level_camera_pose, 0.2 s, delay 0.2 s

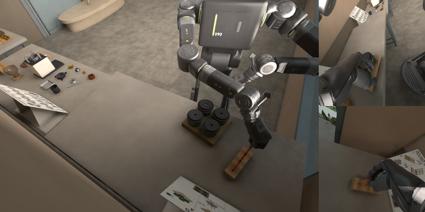R 350 690 327, 0 100 0, 48 0 -88, 1, tips 15 38 124, 24 54 125, 6 53 125, -10 40 65, -22 39 59. L 326 697 627, 0 100 1, 100 0 -3, 26, tips 15 -27 125, 24 -67 125, 6 -68 125, -10 -40 66, -22 -39 59. Base. Camera 847, -7 78 62, 100 9 0
R587673332500600500548500412001t500500500i500500500m500500500r500500500l500500500 L581674407500600501600500497026t500500500i500500500m500500500r500500500l500500500 B500500500

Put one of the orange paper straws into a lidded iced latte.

R587653332500600500548500412000t500502499i500498500m500499500l500500499 L581673406500600501600500497026
